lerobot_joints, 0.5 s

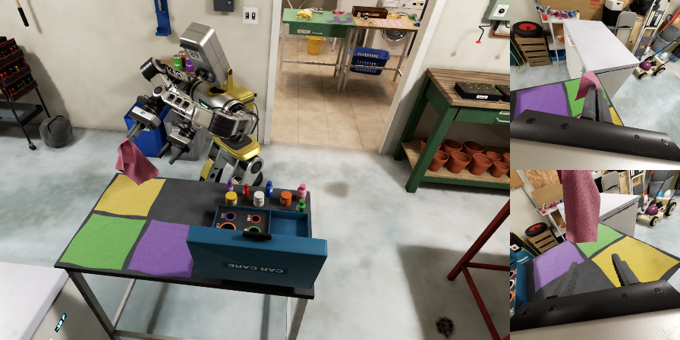R joints 129 -14 -119 126 -135 84 -38, 387 82 186, 90 21 -38, 23 -97 0, 60. L joints 122 30 -95 109 -120 92 89, 527 116 366, 84 20 -50, 22 -97 0, 2. Torso joints 376. Base. Camera 819 1114 1040, -52 -56 -65, -75 66 4
{"right_j1.pos": 128.7, "right_j2.pos": -13.6, "right_j3.pos": -119.0, "right_j4.pos": 125.6, "right_j5.pos": -134.8, "right_j6.pos": 83.7, "right_j7.pos": -38.1, "right_grip.pos": 55, "left_j1.pos": 122.1, "left_j2.pos": 30.1, "left_j3.pos": -94.6, "left_j4.pos": 109.3, "left_j5.pos": -120.1, "left_j6.pos": 92.4, "left_j7.pos": 89.0, "left_grip.pos": 2, "t1.pos": 376.4, "forward.pos": 0.0, "left.pos": 0.0, "turn_left.pos": 0.0}

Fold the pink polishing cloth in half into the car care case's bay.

{"right_j1.pos": 128.7, "right_j2.pos": -13.6, "right_j3.pos": -119.0, "right_j4.pos": 125.6, "right_j5.pos": -134.8, "right_j6.pos": 83.7, "right_j7.pos": -38.1, "right_grip.pos": 55, "left_j1.pos": 122.1, "left_j2.pos": 30.1, "left_j3.pos": -94.6, "left_j4.pos": 109.3, "left_j5.pos": -120.1, "left_j6.pos": 92.4, "left_j7.pos": 89.0, "left_grip.pos": 0, "t1.pos": 376.4, "forward.pos": -0.1, "left.pos": 0.0, "turn_left.pos": 0.0}
